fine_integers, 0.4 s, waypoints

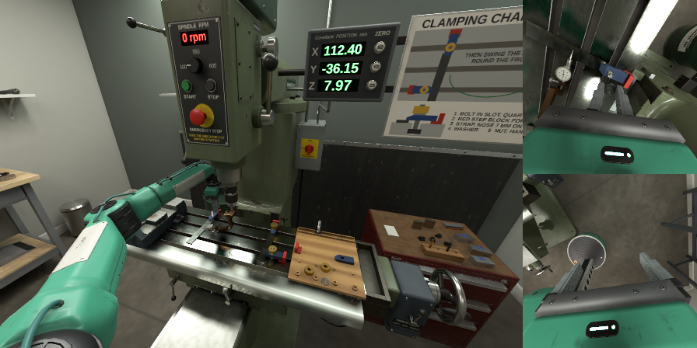R 393 -423 380, 0 0 -100, 0 -100 0, 110. L 642 608 60, 0 0 -100, 87 49 0, 22. Base. Head 32 24. Camera 133 49 552, 77 48 -41, 53 -85 0
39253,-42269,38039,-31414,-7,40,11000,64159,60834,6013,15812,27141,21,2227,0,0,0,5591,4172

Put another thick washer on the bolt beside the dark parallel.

39244,-42273,38041,-31409,-8,37,11000,63907,61152,5985,15814,27138,17,0,-4,17,1,5585,4173
